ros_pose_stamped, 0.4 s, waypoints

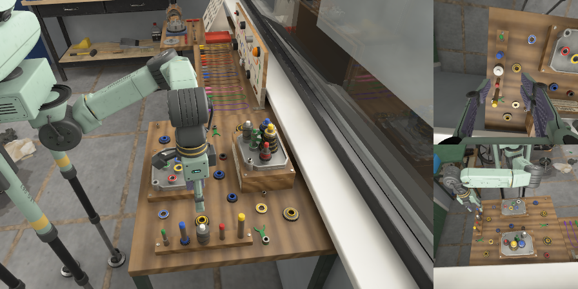R 603 -299 181, -1 0 -100, -6 100 0, 59. Base. Camera 602 -745 708, 9 76 -65, 99 -15 -3
pose: {position: {x: 0.6032, y: -0.2987, z: 0.1812}, orientation: {x: 0.029, y: -1.000, z: -0.001, w: 0.004}}
gripper: {position: 0.0588}
base: {forward: 0.0000, left: 0.0000, turn_left: 0.000}

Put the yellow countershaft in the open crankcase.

pose: {position: {x: 0.7056, y: -0.3250, z: 0.1408}, orientation: {x: 0.043, y: -0.999, z: 0.002, w: -0.001}}
gripper: {position: 0.0294}
base: {forward: -0.0001, left: 0.0000, turn_left: 0.000}
